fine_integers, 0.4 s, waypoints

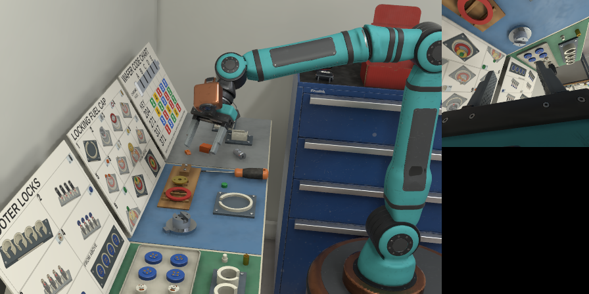R 690 68 981, 41 53 -74, -80 61 0, 68. Camera 905 1481 1627, -17 -90 -41, -99 16 5
69021,6845,98146,-10899,21933,4153,6814

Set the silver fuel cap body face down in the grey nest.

74301,16930,86305,-12317,19511,5964,6814
